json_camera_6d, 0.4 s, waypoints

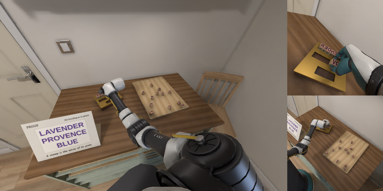R -268 -5 815, -20 64 74, -61 -67 42, 9, tips 15 30 124, 15 63 125, 7 45 62, -10 43 56, -22 42 51. Base. Head -40 42. Camera 1470, 2 -72 -69
{"arm": {"position": [-0.268, -0.005, 0.815], "rotation": [-0.770, 0.367, -0.522, -0.607, -0.674, 0.422], "gripper": 0.009, "thumb": [0.015, 0.030, 0.124], "index": [0.015, 0.063, 0.125], "middle": [0.007, 0.045, 0.062], "ring": [-0.010, 0.043, 0.056], "little": [-0.022, 0.042, 0.051]}, "base": [0.000, 0.000, 0.000], "head": [-0.698, 0.740]}

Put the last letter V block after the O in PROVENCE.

{"arm": {"position": [-0.268, -0.002, 0.823], "rotation": [-0.778, 0.360, -0.515, -0.621, -0.564, 0.544], "gripper": 0.000, "thumb": [0.017, 0.046, 0.119], "index": [0.018, 0.047, 0.120], "middle": [0.007, 0.045, 0.063], "ring": [-0.010, 0.041, 0.057], "little": [-0.021, 0.041, 0.051]}, "base": [0.000, 0.000, 0.000], "head": [-0.695, 0.739]}
